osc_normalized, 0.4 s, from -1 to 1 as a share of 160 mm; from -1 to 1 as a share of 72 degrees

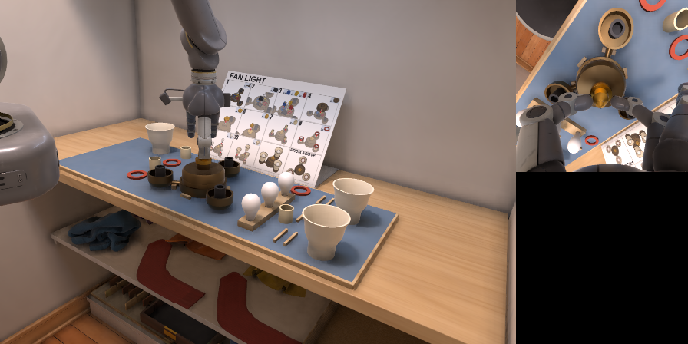R 528 157 113, 0 0 -100, 46 89 0, 28, tips 0 -27 158, 30 124 157, 0 24 160, -30 125 157. Base. Camera 77 -646 440, 57 73 -38, 80 -60 6

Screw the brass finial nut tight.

[-0.009, 0.003, 0.000, -0.001, 0.005, 0.672, 0.63, 0.000, 0.000, 0.000, 0.000, 0.000, 0.000, 0.000, 0.000, 0.000, 0.000, 0.000, 0.000, 0.000, 0.000, 0.000]
